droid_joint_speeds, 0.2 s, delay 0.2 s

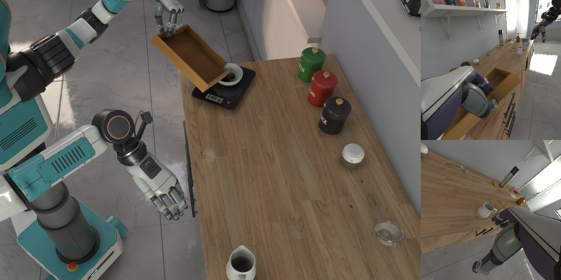R joints 111 13 -92 94 -110 85 -99, 554 76 204, 0 0 -100, 100 0 0, 93, tips 15 -10 122, 21 103 119, 4 105 123, -13 105 119, -28 101 98. L joints -49 46 102 108 117 -98 -3, 172 529 224, 15 -47 -87, -99 -6 -14, 5, tips 15 -37 121, 21 -60 122, 5 -54 123, -12 -54 119, -27 -55 107. Torso joints 395. Camera 928 -247 1027, -37 50 -79, 80 60 0

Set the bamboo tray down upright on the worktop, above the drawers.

[-0.01, -0.01, 0.00, -0.03, 0.00, 0.00, -0.01, 0.00, 0.000, 0.000, 0.000, 0.000, 0.000, 0.000, 0.000, 0.000, 0.000, 0.000, 0.000, 0.000, 0.000, 0.000, 0.000, 0.29, -0.57, 0.15, 0.68, -0.07, 0.09, -0.26, 1.00, 0.000, 0.000, 0.000, 0.000, 0.000, 0.000, 0.000, 0.000, 0.000, 0.000, 0.000, 0.000, 0.000, 0.000, 0.000, 0.000]
